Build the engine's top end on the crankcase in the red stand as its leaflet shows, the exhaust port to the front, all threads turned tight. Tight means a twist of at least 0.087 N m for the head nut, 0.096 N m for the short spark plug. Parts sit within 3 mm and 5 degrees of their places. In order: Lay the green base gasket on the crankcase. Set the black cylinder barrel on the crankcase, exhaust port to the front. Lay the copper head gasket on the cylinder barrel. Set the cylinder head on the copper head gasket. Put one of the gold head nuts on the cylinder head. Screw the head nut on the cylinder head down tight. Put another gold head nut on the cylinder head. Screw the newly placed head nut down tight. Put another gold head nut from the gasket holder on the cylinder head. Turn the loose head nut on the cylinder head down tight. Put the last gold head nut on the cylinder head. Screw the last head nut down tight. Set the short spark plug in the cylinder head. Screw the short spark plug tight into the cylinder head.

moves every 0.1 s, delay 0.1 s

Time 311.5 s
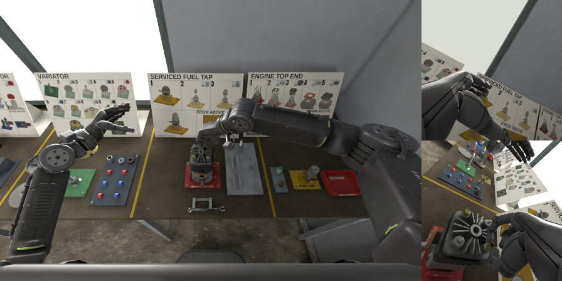C553 R498623337500600500409500541000t506535590i522547591m506537559r492534553l483534548e588575299 L436595343590522538535517408081t513510603i518411604m503411605r489410602l476412586e404614234 E500553

Rt508505497i497494496
Ri497494496
Rt508506496i497494496
Ri496493496
Rt506508495
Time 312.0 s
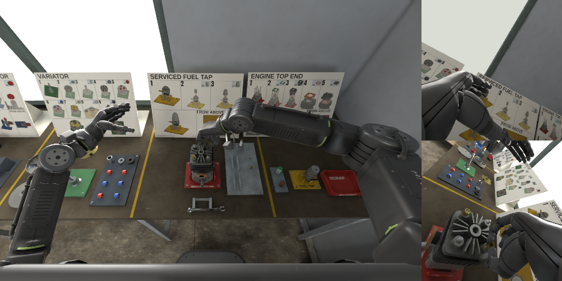C553 R498623337500600500409500541000t511532591i520549592m506537559r492534553l483534548e588575299 L436595343590522538535517408081t513510603i518411604m503411605r489410602l476412586e404614234 E500553

hold
Rt504508496
Rt502498499i500502499
Rt501495499i499505499
Rt499495500i500505500
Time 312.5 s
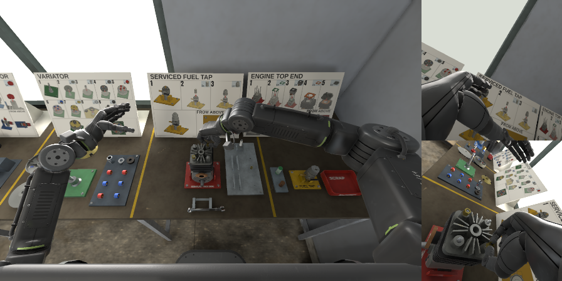C553 R498623337500600500409500541000t515531590i515550592m506537559r492534553l483534548e588575299 L436595343590522538535517408081t513510603i518411604m503411605r489410602l476412586e404614233 E500553

Rt495497500i504502500
Rt491501500i508499500
Rt490504500i509496500
Rt493506500i505495500
Rt500507499i501494499
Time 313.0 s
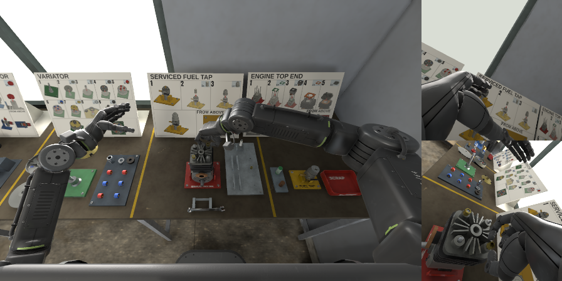C553 R498623337500600500409500541004t507528590i522552592m506537559r492534553l483534548e588576299 L436595343590522538535517408081t513510603i518411604m503411605r489410602l476412586e404614234 E500553

Rt505508498i496492497
Rt508509497i495491496
Rt507505499i496494498
hold
Rt507505497i495495496
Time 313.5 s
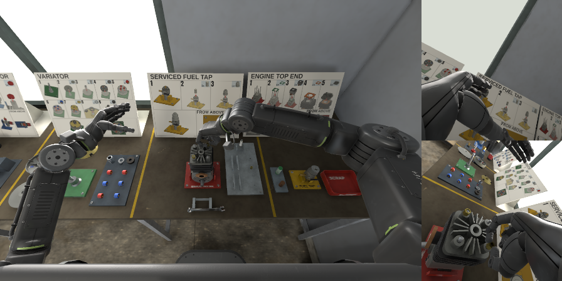C553 R498623337500600500409500541000t507535590i523546591m506537559r492534553l483534548e588575299 L436595343590522538535517408081t513510603i518411604m503411605r489410602l476412586e404614234 E500553

hold
Rt508506496
Ri498493496
Rt506507495i498493496
Rt506508495
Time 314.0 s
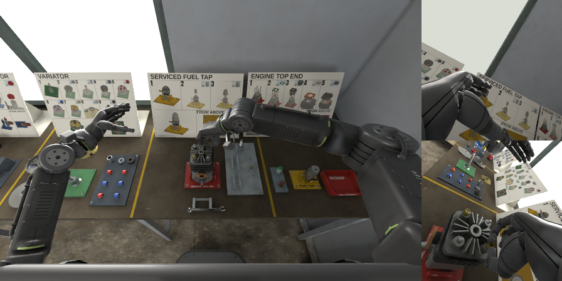C553 R498623337500600500409500541000t512532591i518549592m506537559r492534553l483534548e588575299 L436595343590522538535517408081t513510603i518411604m503411605r489410602l476412586e404614234 E500553

hold
Rt502499500i499501500
Rt501496500i499504500
Rt500495500i499505500
Rt497497499i502503499
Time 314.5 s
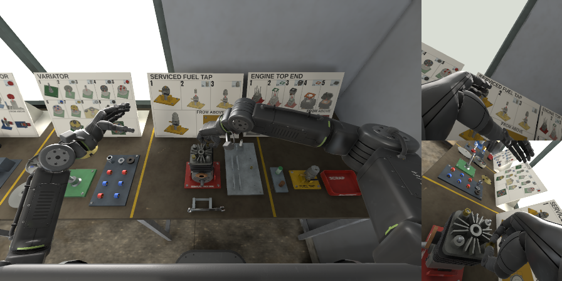C553 R498623337500600500409500541002t515530591i515551592m506537559r492534553l483534548e588575299 L436595343590522538535517408081t513510603i518411604m503411605r489410602l476412586e404614234 E500553

Rt493500499i507500499
Rt490503500i509497500
Rt491504500i507496500
Rt496506500i502495500
Rt503507499i498493498
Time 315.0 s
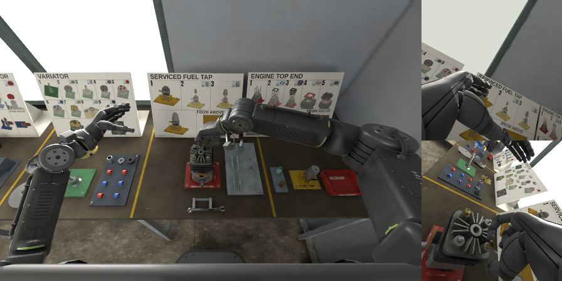C553 R498623337500600500409500541003t506529590i524552592m506537559r492534553l483534548e588576299 L436595343590522538535517408081t513510603i518411604m503411605r489410602l476412586e404614234 E500553

Rt507509498i495491497
Rt508506498
hold
Rt507505497
Rt507505497i496494496
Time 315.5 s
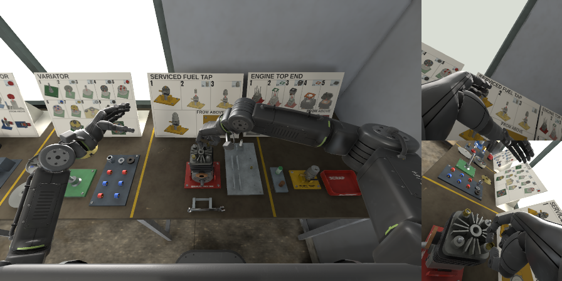C553 R498623337500600500409500541000t507534590i522547592m506537559r492534553l483534548e588575299 L436595343590522538535517408081t513510603i518411604m503411605r489410602l476412586e404614234 E500553

Rt508506496
Ri496494496
Rt507507495
Ri498493496
hold
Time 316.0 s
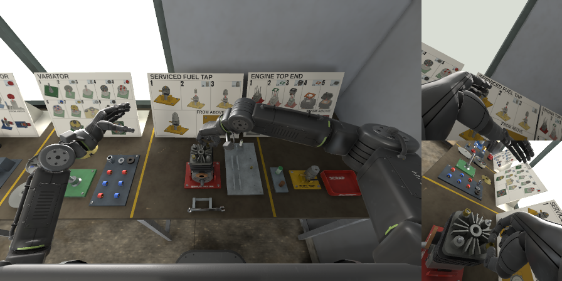C553 R498623337500600500409500541000t513532591i518549592m506537559r492534553l483534548e588575299 L436595343590522538535517408081t513510603i518411604m503411605r489410602l476412586e404614234 E500553

Rt502500499i499500499
Rt502497500i499503500
Rt501495500i499505500
Rt499496500i500504500
Rt494498500i504501500
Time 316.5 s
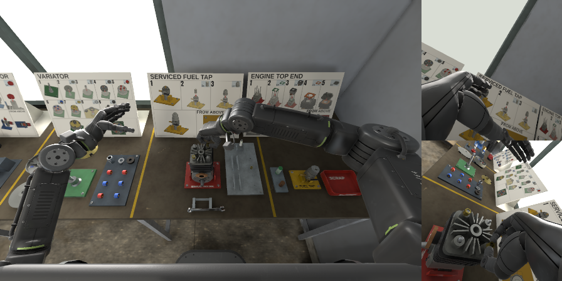C553 R498623337500600500409500541005t516528590i515553592m506537559r492534553l483534548e588576299 L436595343590522538535517408081t513510603i518411604m503411605r489410602l476412586e404614234 E500553

Rt491502500i509498500
Rt490505500i509496500
Rt494506499i504495499
Rt500507499i499493498
Rt506508498i495491497
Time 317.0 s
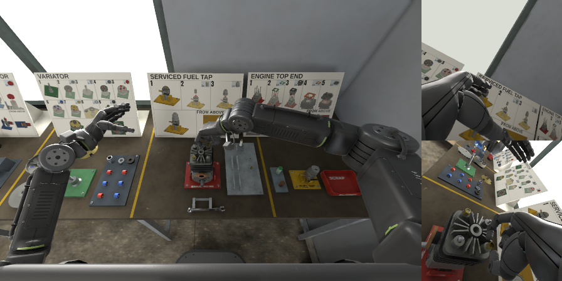C553 R498623337500600500409500541000t505532590i524550591m506537559r492534553l483534548e588576299 L436595343590522538535517408081t513510603i518411604m503411605r489410602l476412586e404614234 E500553

Rt508508497i495491496
Rt507505498i496494497
hold
Rt507505497
R501501499t508505496
